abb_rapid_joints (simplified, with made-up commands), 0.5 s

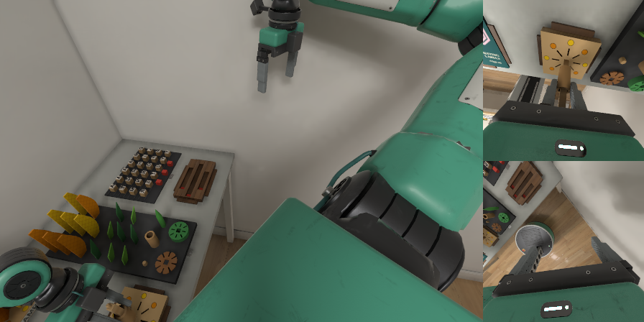R joints 15 111 -1 110 114 -96 18, 410 -527 403, 0 0 -100, 0 -100 0, 110. L joints 87 32 -110 118 103 -61 110, 367 44 93, -39 -24 -89, 53 -85 -1, 26. Torso joints 688. Base. Camera 109 -62 655, 47 -52 -71, -74 -67 0
T_ROB_R: MoveAbsJ [15.0,110.8,-1.1,110.1,114.1,-96.3,18.4], v10, fine, tool0;
T_ROB_R: g_MoveTo 110.0;
T_ROB_L: MoveAbsJ [86.5,31.9,-109.7,118.3,103.5,-61.0,110.0], v10, fine, tool0;
T_ROB_L: g_MoveTo 26.3;
Set_torso [687.7];
Set_base [0.0,0.0,0.0];

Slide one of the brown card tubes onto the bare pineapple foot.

T_ROB_L: MoveAbsJ [83.9,31.3,-111.1,116.5,100.7,-59.4,109.3], v60, fine, tool0;
T_ROB_L: g_MoveTo 24.5;
Set_base [0.1,0.0,0.0];
